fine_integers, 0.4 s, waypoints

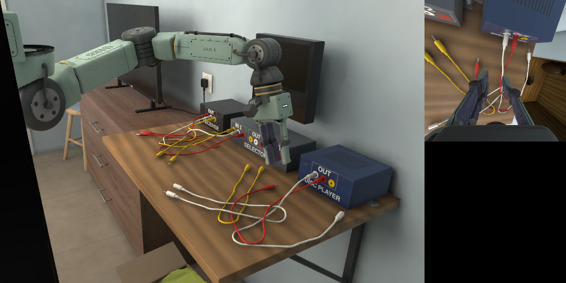R 717 -249 109, 5 -29 -96, 10 -95 29, 27. Base. Camera 148 -783 458, 53 76 -38, 83 -56 2
71721,-24917,10912,28394,1577,528,2745,0,0,0

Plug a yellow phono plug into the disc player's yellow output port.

69451,-15156,12715,29587,5249,486,2686,3,7,4
